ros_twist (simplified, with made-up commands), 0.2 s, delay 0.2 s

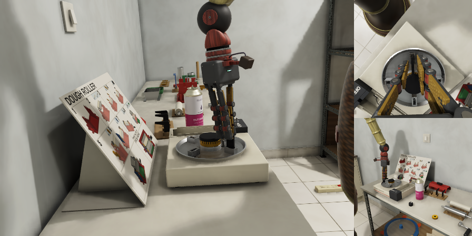R 457 123 127, -11 5 -99, 34 94 1, 20. Base. Camera 244 832 371, 43 -86 -27, -90 -43 -7

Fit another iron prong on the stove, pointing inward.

twist: {linear: {x: 0.144, y: -0.104, z: 0.048}, angular: {x: 0.02, y: 0.11, z: 0.40}}
gripper: {position: 0.023}
cmd_vel: {linear: {x: 0.000, y: 0.000}, angular: {z: 0.00}}
